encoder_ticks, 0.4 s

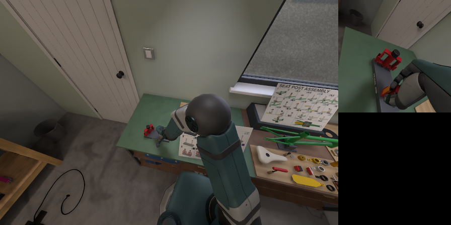R joints -57 36 127 -19 0, 313 410 115, -1 -1 -100, 55 83 -1, 9, tips 15 27 124, 16 59 123, 6 43 74. Torso joints 714. Base. Head 25 52. Camera 6 203 859, 56 26 -79, 42 -91 0
1405,2456,3488,1835,2049,9,15,27,124,16,59,123,6,43,74,714,0,0,2048,2332,2640

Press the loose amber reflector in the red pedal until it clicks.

1406,2463,3485,1847,2047,16,15,26,124,14,74,127,6,44,74,712,0,0,2048,2332,2640
